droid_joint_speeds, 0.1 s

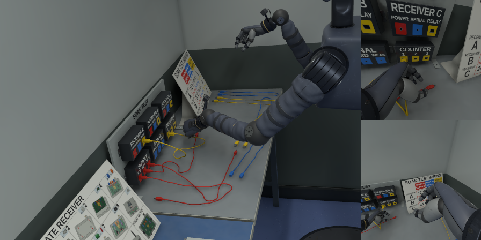R joints 29 33 9 128 43 -92 54, 536 -277 382, 41 52 -75, 89 -40 21, 13, tips 15 27 124, 15 67 126, 7 43 74, -10 40 66, -21 40 59. L joints 42 2 -42 54 20 -33 66, 707 -37 52, 18 -65 -74, -96 -27 0, 12, tips 15 -28 124, 15 -66 126, 6 -44 74, -10 -41 66, -22 -39 60. Torso joints 758. Base. Camera -163 1499 953, 47 -77 -43, -88 -45 -15

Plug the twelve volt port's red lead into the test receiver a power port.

[0.00, 0.00, 0.00, 0.00, 0.00, 0.00, 0.00, 0.86, 0.000, 0.000, 0.000, 0.000, 0.000, 0.000, 0.000, 0.000, 0.000, 0.000, 0.000, 0.000, 0.000, 0.000, 0.000, 0.00, 0.00, 0.00, 0.00, 0.00, 0.00, 0.00, 0.87, 0.000, 0.000, 0.000, 0.000, 0.000, 0.000, 0.000, 0.000, 0.000, 0.000, 0.000, 0.000, 0.000, 0.000, 0.000, 0.000, 0.000, 0.000, 0.00]
